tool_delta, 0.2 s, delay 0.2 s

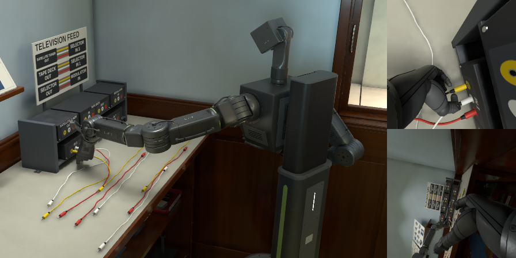R 295 829 2112, -65 -50 -57, -72 18 67, 81, tips 13 -11 103, 18 89 104, 4 90 105, -10 90 102, -23 87 86. L -432 846 1902, -29 45 84, 17 -84 51, 10, tips 14 -24 91, 15 -56 92, 5 -36 62, -8 -34 54, -18 -33 50. Base. Camera 892, 1 36 93, 100 -3 0

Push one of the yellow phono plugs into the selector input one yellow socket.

R500500500500500500500t500500500i500500500m499500500r500500500l500501500 L498500499500500500497t500496500i500505500m500500500r500500500l500500500 B500500500
